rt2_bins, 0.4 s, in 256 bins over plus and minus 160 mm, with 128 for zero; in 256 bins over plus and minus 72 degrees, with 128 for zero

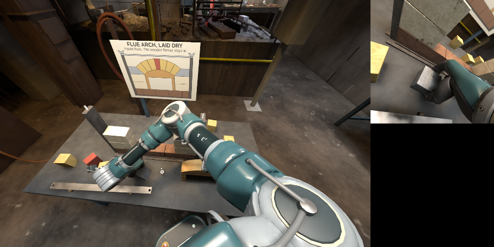R 465 69 39, 0 0 -100, 74 -67 0, 51, tips 15 14 124, 23 80 125, 6 80 125, -10 41 63, -21 40 57. Base. Camera 123 -38 683, 58 -32 -75, -48 -88 0

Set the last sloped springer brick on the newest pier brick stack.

0 134 135 172 128 128 131 159 128 129 128 128 127 127 128 127 128 128 128 126 128 128 126 128 128 128
